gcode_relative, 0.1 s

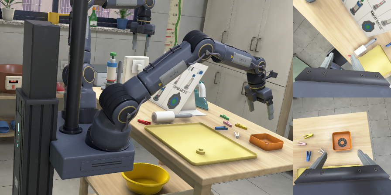R 716 -231 158, 42 0 -91, 0 -100 0, 100. L 408 316 322, 0 0 -100, 69 -73 0, 56. Base. Camera -494 -1297 566, 50 83 -26, 87 -48 12

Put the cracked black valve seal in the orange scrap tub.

M2
